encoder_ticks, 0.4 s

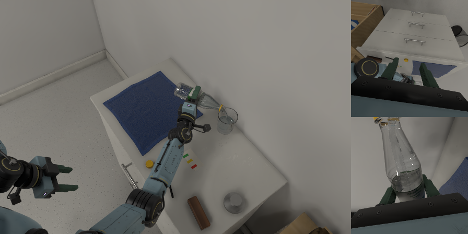R joints 35 13 5 52 -40 2 -44, 718 -417 116, 98 -18 -1, -1 -3 -100, 59. L joints 89 12 -101 137 48 -75 80, 264 -71 173, 34 -44 -83, 79 61 0, 55. Torso joints 338. Camera 10 -444 1006, 54 9 -83, 18 -98 1
2445,2199,2102,2639,1592,2074,1549,59,3066,2185,898,3608,2592,1196,2959,55,338

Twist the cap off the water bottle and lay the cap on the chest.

2445,2198,2104,2639,1592,2075,1549,55,3066,2184,898,3608,2592,1196,2960,55,338
